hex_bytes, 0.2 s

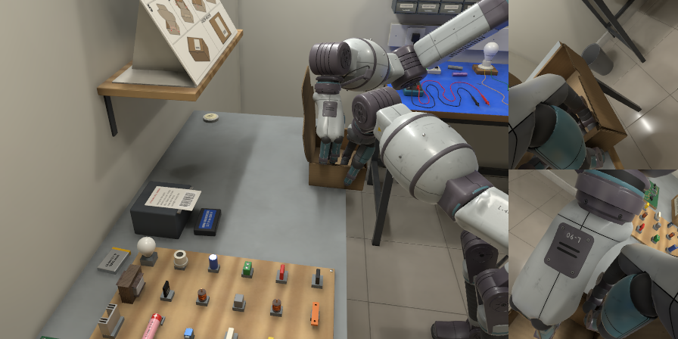R 195 580 948, 4 98 21, -17 21 -96, 0, tips 20 49 152, 30 64 154, 6 62 152. L 247 630 928, -26 96 -12, -16 -16 -97, 20, tips 21 -40 152, 29 -80 154, 6 -79 154. Base. Camera 1467, -1 55 84, 100 1 0

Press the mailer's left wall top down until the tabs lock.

8057ED7A7800800800FFF800800800800800800800800800800800800800800800F9F8017F47FA800800800800800800800800800
